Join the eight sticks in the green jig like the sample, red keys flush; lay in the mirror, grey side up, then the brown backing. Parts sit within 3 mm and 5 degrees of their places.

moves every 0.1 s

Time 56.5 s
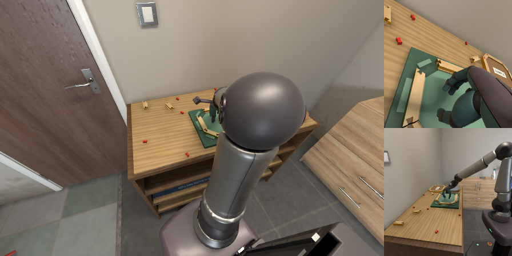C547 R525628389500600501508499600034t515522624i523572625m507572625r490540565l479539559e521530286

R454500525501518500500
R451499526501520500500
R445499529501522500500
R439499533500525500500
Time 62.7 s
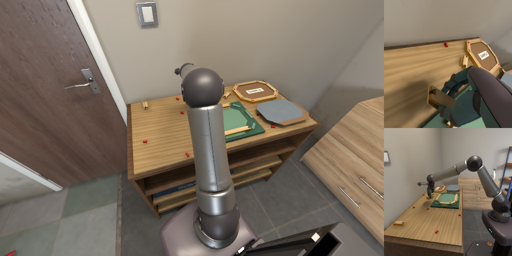C547 R514627429500600500565501576018t515530624i524563625m507563625r490542556l478542551e507546323

R573499495500491500500
R573499495500491500500
R573499495501491500500
R573499495501490500500
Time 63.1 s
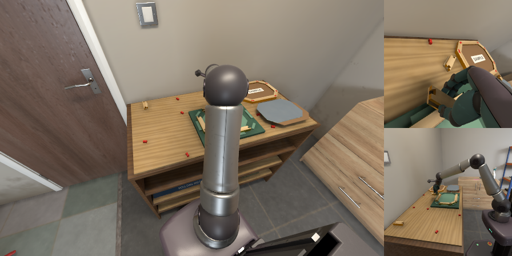C547 R540627428500600499556501583018t515530624i524563625m507563625r490543556l478542550e520544321

R571499495500491500500
R564499495500492500500
R552502496500493500500
R534507497
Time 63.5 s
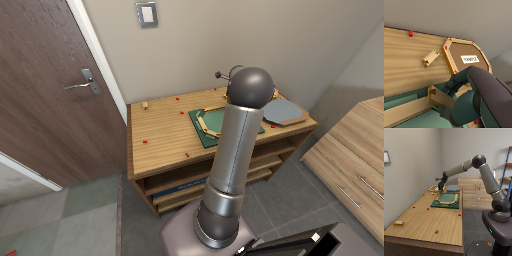C547 R562627427500600499548501588018t515530624i524563625m507563625r490543556l478542550e533545320

R518512498
R506511498
hold
hold
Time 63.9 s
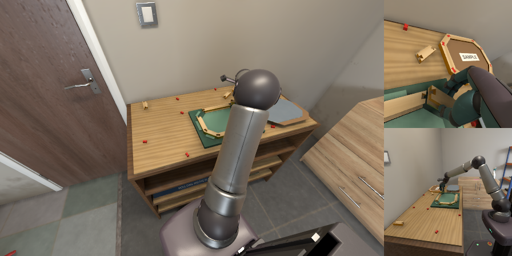C547 R567631426500600499546501589018t515530624i524563625m507563625r490543556l478542550e536546321

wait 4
R499498499
hold
Rt502520494i498488496
hold
hold
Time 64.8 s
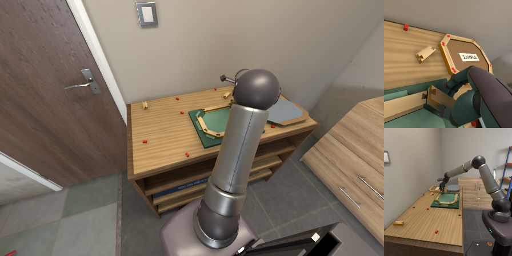C547 R567631426500600499546501589018t515529624i524563625m507563625r490543556l478542550e536546321

R502501498502500500500
R503503497503500499500
R503506497503501499500
R501508497
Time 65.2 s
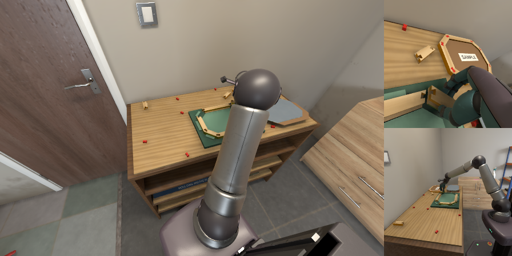C547 R568632426500600502546498589018t515529624i524563625m507563625r490543556l478542550e536546321

R499509497
R497507496
R497505496
R498503497
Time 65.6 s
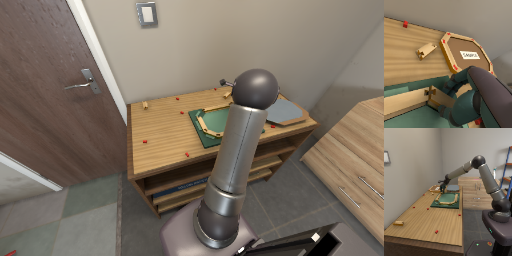C547 R567635425500600502547498588018t515529624i524563625m507563625r490543556l478542550e535546321

R500503499
R501503500
R501504500
R500503499
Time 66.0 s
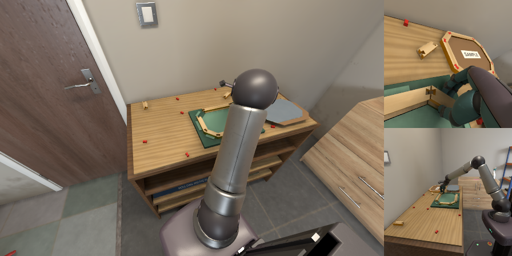C547 R567636425501600502547498588018t515529624i524562625m507563625r490543556l478542550e535546322

R500502498e505501499
Re505501499
hold
R500500499
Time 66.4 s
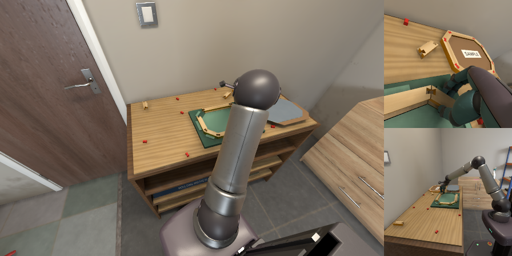C547 R567637425500600502547498588018t515529624i524562625m507563625r490543556l478542550e536546321

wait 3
R500499499t501511497i499494498m500495498
Rt500499500i500499500m500499500
R500498499t500498500i500502500m500502500
R500496499t500496500i500504500m500504500
R500491498t500496500i500507500m500506500r500499502l500499501
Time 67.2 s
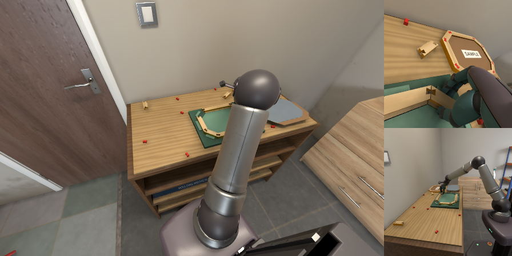C547 R567637425500600502547498588023t515526624i524565625m507565625r490543556l478542550e536546321

R500484499r500497503l501498505
R500477499t500499500i500503500r500498506l500499504
R499473499m499501500r500499504l501498504
R499476498r500500503l500499504
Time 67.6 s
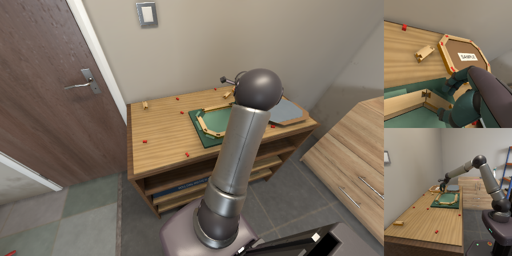C547 R567630425501600502547498588031t515523624i524570625m507570625r490540561l478540555e536545319

R500481499r500500502l501499504
R501489499r500500502l500500503
Rr500500502
Rr500500502l500500501
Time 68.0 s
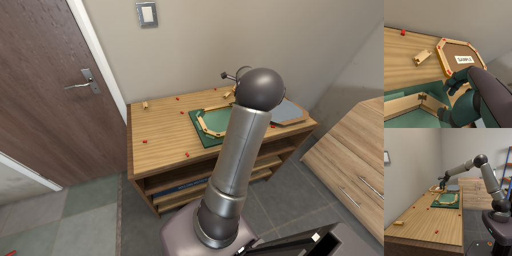C547 R567625425501600502547498588031t515524624i524570625m506570625r490540564l478539559e536544318

Rr500500502
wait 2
Rt500496501i499505501m500496498
Rt500486502i497517502m499483487
Rt500474501i496528501m499477470
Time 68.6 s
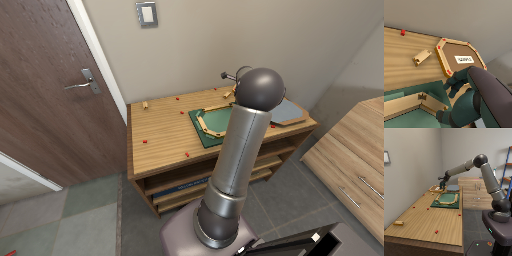C547 R567625425501600502547498588039t515515626i522581627m505558617r490540566l479539559e536544318

Rt500471498i495529497m500481460
Rt500477497i494519496m501491465
Rm501497484
Ri497505498m501498493
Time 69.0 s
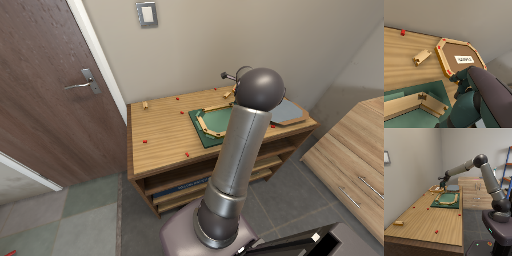C547 R567625425501600502547498588070t515489623i516604624m506544578r490540566l479539559e536544318

Rm500500496
hold
hold
hold
R488499498501501501500t500516501i500489501
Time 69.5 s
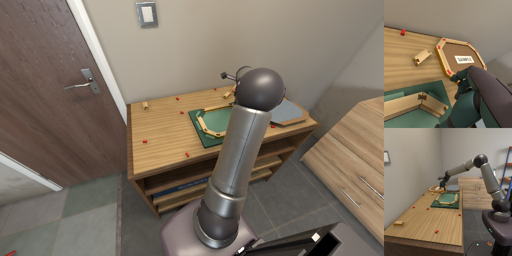C547 R567625425500600502547498588071t515488623i515604624m506544574r490540566l479539559e536544318

R475499498502503502500t500518501i500488501
R459499498503505503500t500516501i500487501
R448499498503507504500t500514500i500489500
R438500498503509505500t500514500i500488500
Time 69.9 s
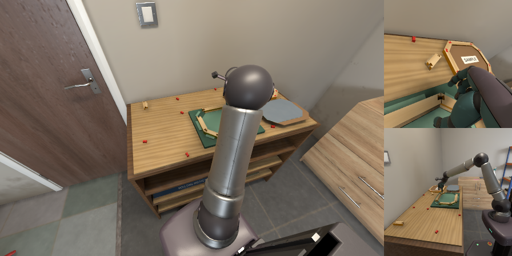C547 R552626425497600506553497585040t515510624i515587626m506544574r490540566l479539559e529542317

R432500497504510506500t500513500i500490500
R428500497505510506500t500510500i500489500
R427501497505510506500t500499500i500498500
R427501497505510506500t501506499i501491499m500500498r500500499l500500499
